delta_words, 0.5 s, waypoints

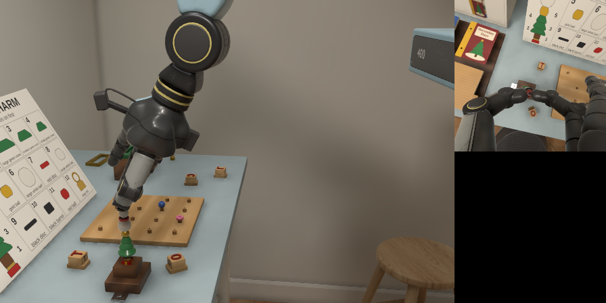R -171 300 685, -47 88 3, -9 -9 99, 6, tips 0 -17 158, 30 109 168, 0 12 161, -30 110 168. Base. Camera 1261, 0 31 95, 100 0 0

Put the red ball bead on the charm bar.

R right 0 open 9t500495500i500505497m500507500r500505497 B500500500
